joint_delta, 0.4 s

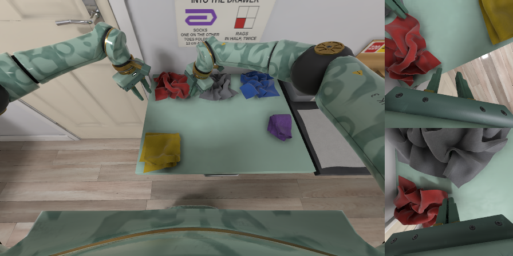R joints 94 5 -108 55 -97 65 -101, 622 0 791, 11 26 -96, -74 -62 -25, 2. L joints 88 37 -86 81 -121 93 -114, 577 191 832, 0 -17 -98, -77 63 -11, 33. Torso joints 254. Base. Head 0 60. Camera 169 0 1271, 50 0 -87, 0 -100 0

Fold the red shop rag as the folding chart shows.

R473580555569532447593499 L510451476454477509507500 B500500500 E500500
